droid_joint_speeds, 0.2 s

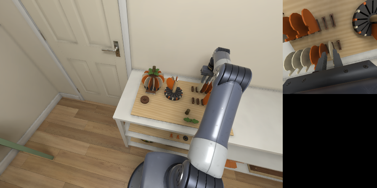R joints 12 69 33 0 78 -12, 700 -140 966, 1 0 -100, 1 100 0, 20. Torso joints 570. Base. Camera 15 170 1589, 60 14 -79, 22 -97 0

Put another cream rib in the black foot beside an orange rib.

[-0.02, 0.15, 0.01, 0.01, -0.14, -0.03, 0.81, 0.000, 0.000, 0.000, 0.00]
